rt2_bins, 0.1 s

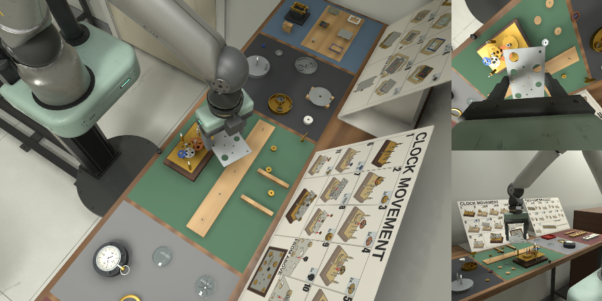R 506 72 957, 0 -1 -100, 45 89 -1, 76. Base. Camera 693 -234 1586, -23 39 -89, 85 53 1

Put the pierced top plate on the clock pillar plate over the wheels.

0 117 124 130 128 128 87 103 128 128 128
